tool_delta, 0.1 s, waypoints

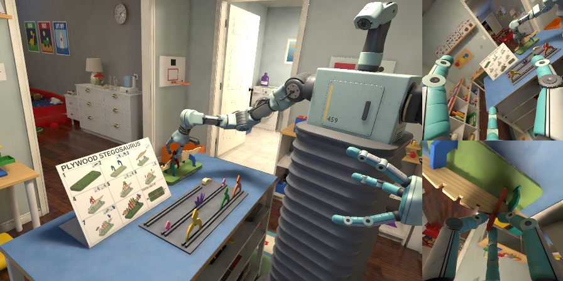R -162 512 1240, -34 91 24, -52 3 -85, 23, tips 0 -20 146, 17 10 147, -16 10 146. L 316 237 473, -76 7 65, 65 16 74, 142, tips 0 82 147, 71 -41 147, -71 -41 147. Base. Camera 652, 2 32 95, 100 -7 0

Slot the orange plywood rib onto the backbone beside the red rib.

R501501500499500500499t500501501i501500500m500500499 L500500500500500500500 B500500500
